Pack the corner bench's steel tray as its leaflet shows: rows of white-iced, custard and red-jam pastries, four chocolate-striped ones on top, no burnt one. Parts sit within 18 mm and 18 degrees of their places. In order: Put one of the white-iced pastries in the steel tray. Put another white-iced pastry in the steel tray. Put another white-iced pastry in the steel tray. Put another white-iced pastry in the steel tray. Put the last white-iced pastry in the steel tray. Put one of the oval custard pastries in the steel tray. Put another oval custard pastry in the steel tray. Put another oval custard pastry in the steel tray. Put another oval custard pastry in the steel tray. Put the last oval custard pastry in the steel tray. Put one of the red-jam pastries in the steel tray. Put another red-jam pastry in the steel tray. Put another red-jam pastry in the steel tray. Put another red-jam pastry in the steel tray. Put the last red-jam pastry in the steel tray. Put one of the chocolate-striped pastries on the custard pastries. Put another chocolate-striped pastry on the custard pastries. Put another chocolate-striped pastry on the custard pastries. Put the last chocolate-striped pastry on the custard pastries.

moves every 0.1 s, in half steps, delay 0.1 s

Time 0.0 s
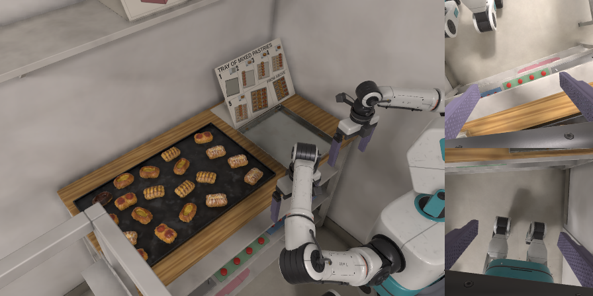C545 R606736465500600500587500550128e680683466 L556754422500600500413500450128e545700349

hold
R500496500 L500496500
R500484500e500484500 L500484500e500484500
R500468500e500466500 L500468500e500468500
R500456500e500458500 L500456500e500456500
R500448500e499458498 L500448500e503454500
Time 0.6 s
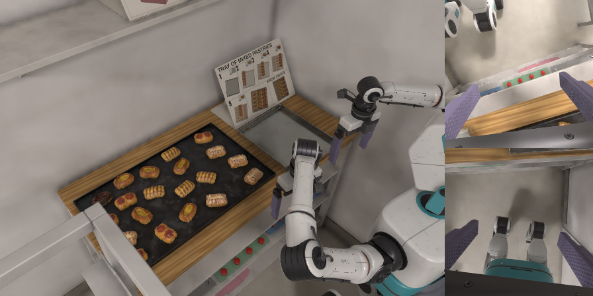C545 R606731465500600500587500550128e680680466 L556749422500600500413500450128e545696349

R500450500e497458497 L500448500e503454500
R500458500e499458498 L500456500e500458500
R500460500e500458500 L500460500e500460500
R500462500e501460502 L500462500e500460500
R500460500e500460500 L500460500e500460500
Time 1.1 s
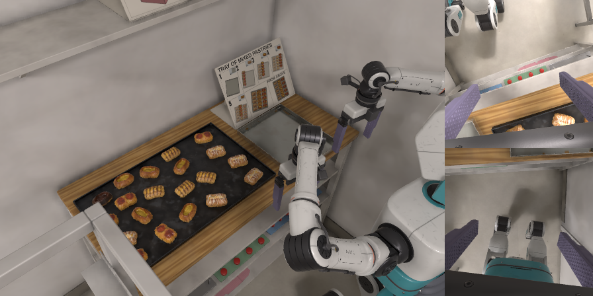C545 R606718465500600500587500550128e680668466 L556736422500600500413500450128e546684349

R500460500e500460500 L500462500e500460500
R500462500e501460502 L500464500e498462501
R500472500e503460503 L500472500e496464498
Re503474503 L500486500e497478500
R500498500
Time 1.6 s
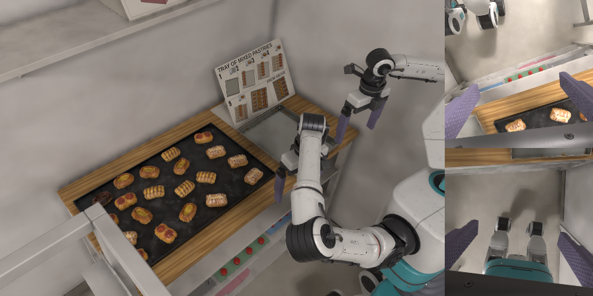C545 R606709465500600500587500550128e680657466 L556727422500600500413500450128e545674349

hold
hold
hold
hold
B500500505
B500500515
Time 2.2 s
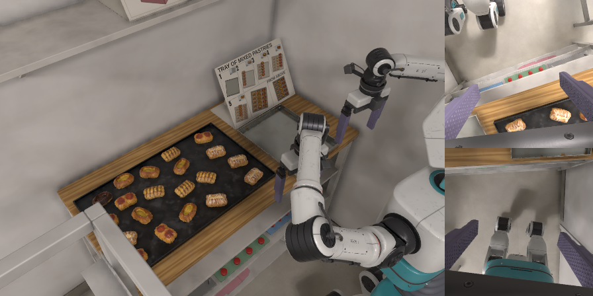C545 R606709465500600500587500550128e680656466 L556727422500600500414500450128e545673349

B500500528
B500500540
L499500498 B500500551
R499500498 B500500560
L501500497 B500500567
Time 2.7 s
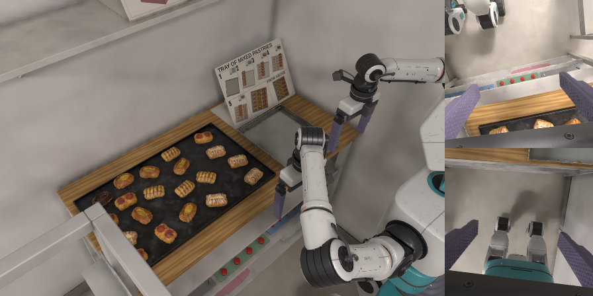C545 R596709457500600500579500561128e671656468 L552727407500600500421500438128e551673335

B500500572
B500500575
B500500576
B500500575
B500500571
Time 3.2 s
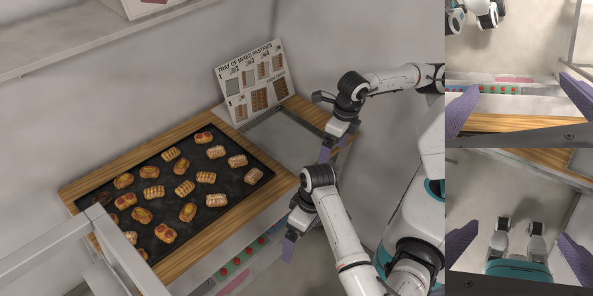C545 R580709436500600500559500581128e649656467 L552727375500600500442500419128e570673307

B500500565
B500500558
B500500548
B500500537
B500500526
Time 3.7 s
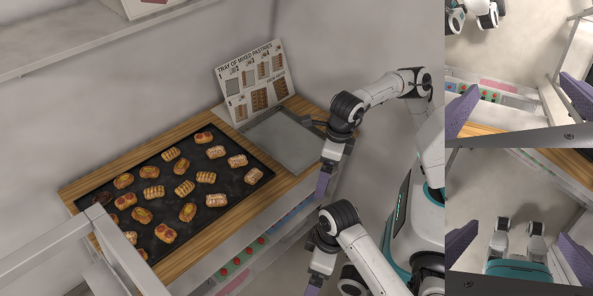C545 R572709417500600500540500592128e632656462 L558727352500600500461500408128e592673288

L498500502 B500500513
R500500502
hold
hold
hold
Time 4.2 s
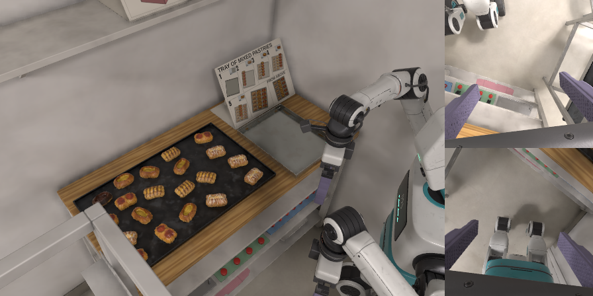C545 R572709414500600500537500593128e628656461 L559727349500600500464500407128e597673285

hold
R500500502
R506500508
R515498517498500498500
R523498529496498496500
R532500541496498496500
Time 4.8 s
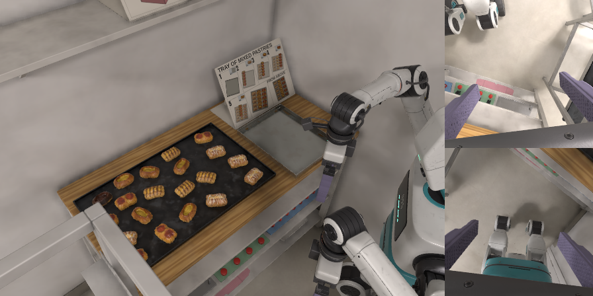C545 R574709417501600499536501593128e629656463 L559727348500600500464500407128e597673285

R542500550494496494500
R552502556492496494500
R560506560492496494500
R568510562494494494500
R574514559494492494500
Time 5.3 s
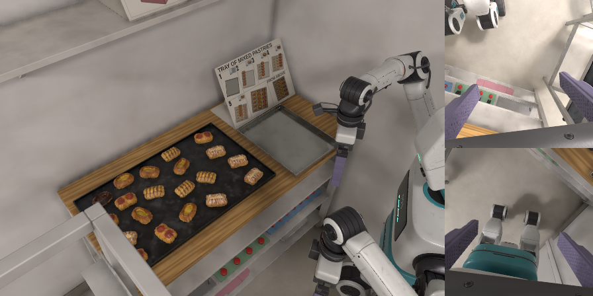C545 R587710431505600492533506594128e638657482 L559727349500600500464500407128e597673285

R578520557492492494500
R578524553492492496500
R576528547492494496500
R572530539494494496500
R565530534496492498500
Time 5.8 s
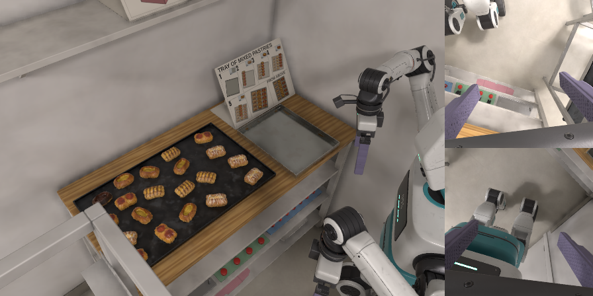C545 R608717445508599485527512596128e654666504 L559727349500600500464500407128e597673285

R557528526496494498500
R547524520496496498500
R535520515498496500500
R522514509
R510506504
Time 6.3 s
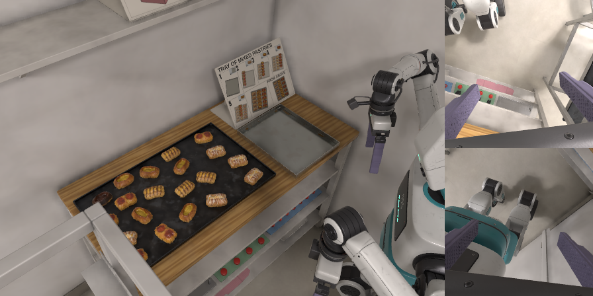C545 R621723451508598482522516596128e666676515 L559727349500600500464500407128e597673285

hold
hold
hold
B507500500
B519500500
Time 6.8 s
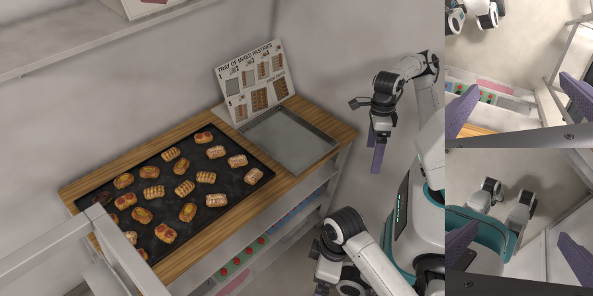C545 R621724451509598482522515596128e667676515 L559727348500600500464500407128e597673285

B532500500
B543500500
B552500500
B559500500
B562500500
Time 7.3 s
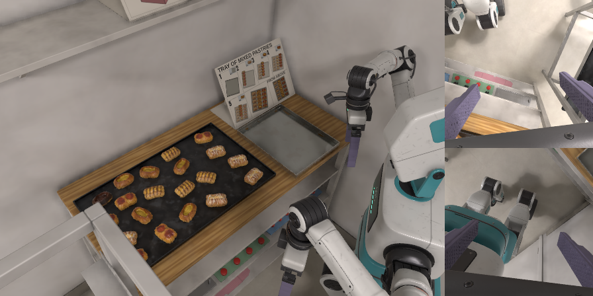C545 R601724459509598482522515596128e650676522 L539727356500600500464500407128e580673292

B562500500
B559500500
B554500500
B546500500
B536500500
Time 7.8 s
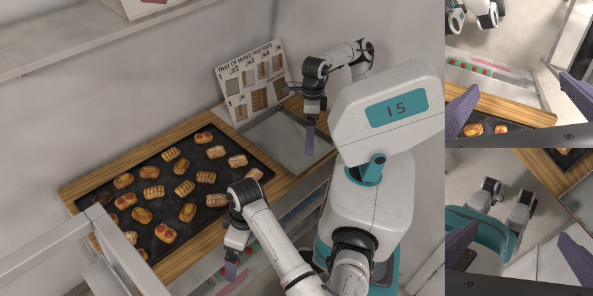C545 R571724471509598482522515596128e619676534 L509728368500600500464500407128e549673304

B524500500
B511500499
B501500496
B498500490
B499500482
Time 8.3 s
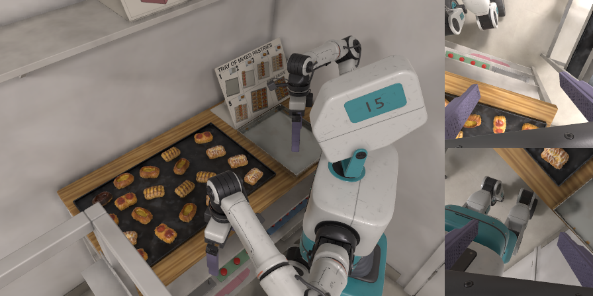C545 R564724474509598482523515596128e609676538 L501727372500600500463500407128e538673308

B501500473
L498500502 B501500464
R502500500 L500500502 B501500457
B500500450
B500500443
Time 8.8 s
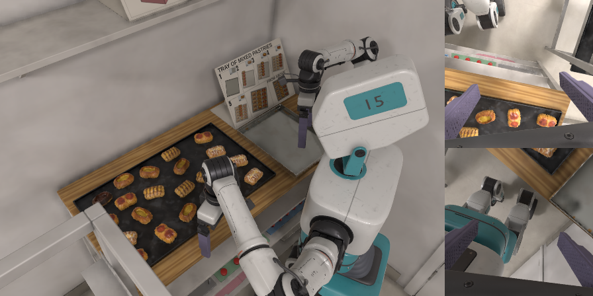C545 R572724479506598481535515592128e623676536 L497727386500600500452500412128e527673316

B500500437
R502500501 L500500502 B500500432
B500500428
B500500424
B500500421
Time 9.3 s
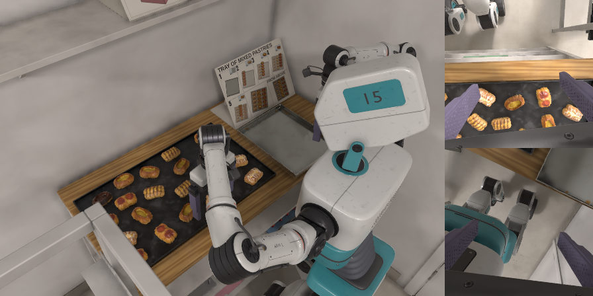C545 R590724485501598480557515581128e653676528 L493728414500600500431500427128e506673338

B500500419
B500500418
B500500418
B500500419
B500500421
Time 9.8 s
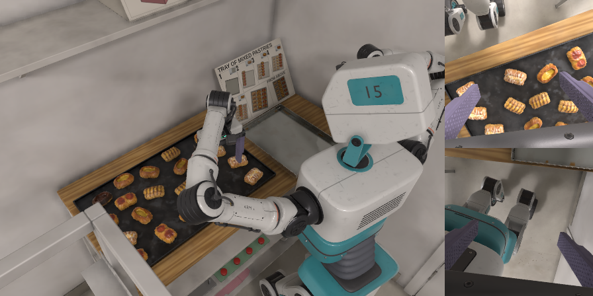C545 R613724485495598481579516559128e686677507 L499728448500600500412500452128e488673371

B500500423
B500500427
B500500431
B500500436
B500500442
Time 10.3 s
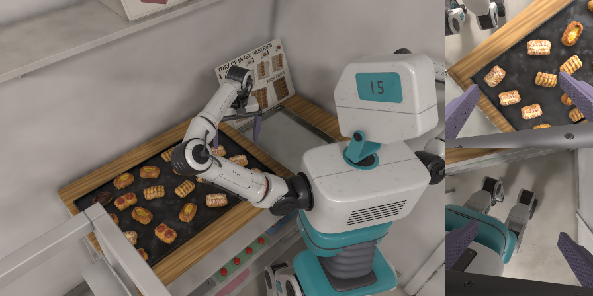C545 R633724480490598483592516535128e709677480 L512728475500600500402500478128e481673406

B500500449
L498500499 B500500456
R497500501 B500500463
B500500471
B500500479
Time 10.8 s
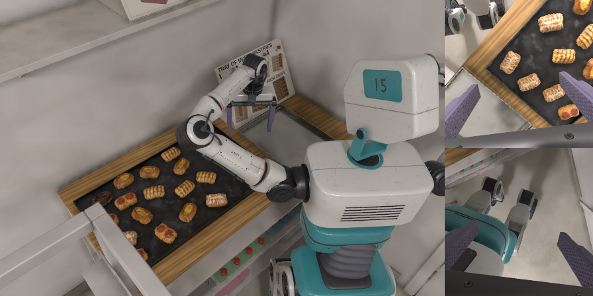C545 R643724474487598485597515519128e720676460 L524727490500600500400500495128e481673428

B500500488
L498500499
hold
hold
hold
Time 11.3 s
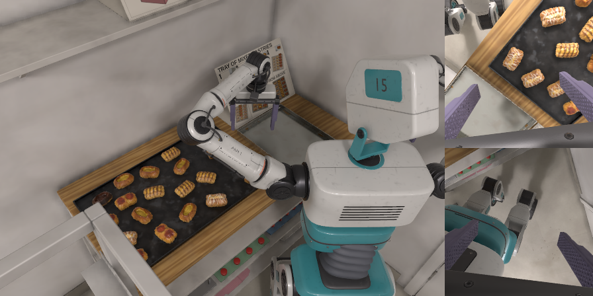C545 R645724473487598485598515516128e721676455 L526728492500600500400500498128e482673433

hold
E510512
E530537
E553565
E567582
E563576
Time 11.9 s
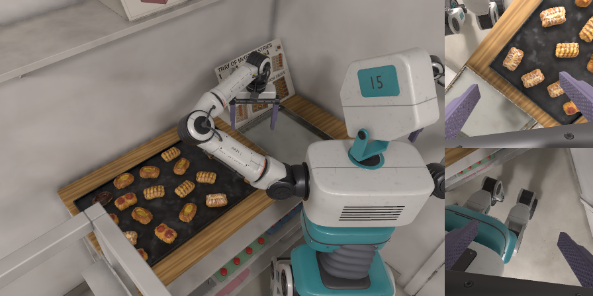C545 R645724473487598485598515516128e721676455 L526728492500600500400500498128e482673433

E542551
hold
hold
hold
hold
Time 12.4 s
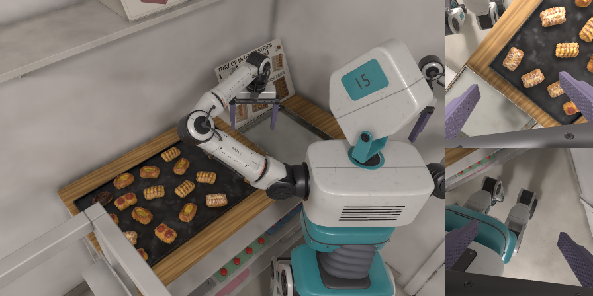C545 R645724473487598485598515516128e721676455 L526728492500600500400500498128e482673433

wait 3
L497500500
L492498504502496501500
L481494508503492502500e500498490
L471492510504488501500e501496483
L462488513506484502500e499498479
L449486516508482503500e499498476
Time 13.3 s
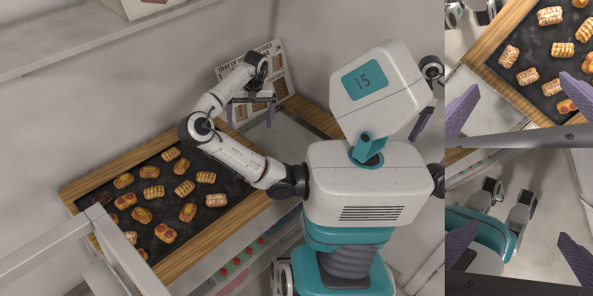C545 R645724473487598485598515516128e721676455 L523727494499600502400499493128e482673431

L438484514509478505500e499500469
L426482513512474504500e499500463
L416480510512470504500e498502460
L405478504511466506500e500502459
L394480495511462506500e501506454
